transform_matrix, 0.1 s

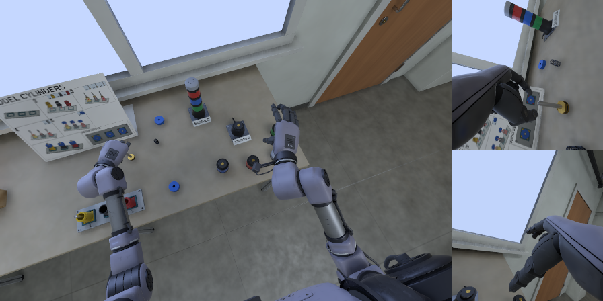R 457 -266 1124, 72 -12 -68, 57 -46 68, 96, tips 15 -12 123, 26 105 124, 5 106 125, -16 106 122, -40 102 103. L 633 293 946, 55 25 -80, -66 72 -23, 18, tips 15 -23 124, 22 -69 125, 5 -44 74, -11 -40 66, -27 -38 59. Base. Camera 213 -19 1685, 34 -12 -93, -34 -94 0
right matrix: 0.397 0.570 0.719 0.457 0.881 -0.456 -0.125 -0.266 0.257 0.683 -0.683 1.124; gripper: 0.096; thumb: 0.015 -0.012 0.123; index: 0.026 0.105 0.124; middle: 0.005 0.106 0.125; ring: -0.016 0.106 0.122; little: -0.040 0.102 0.103
left matrix: -0.516 -0.660 0.547 0.633 -0.654 0.715 0.245 0.293 -0.553 -0.231 -0.801 0.946; gripper: 0.018; thumb: 0.015 -0.023 0.124; index: 0.022 -0.069 0.125; middle: 0.005 -0.044 0.074; ring: -0.011 -0.040 0.066; little: -0.027 -0.038 0.059
base: 0.000 0.000 0.000

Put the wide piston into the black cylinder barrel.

left matrix: -0.516 -0.660 0.547 0.633 -0.654 0.715 0.245 0.293 -0.553 -0.231 -0.801 0.942; thumb: 0.015 -0.024 0.124; middle: 0.005 -0.043 0.074; little: -0.028 -0.037 0.059
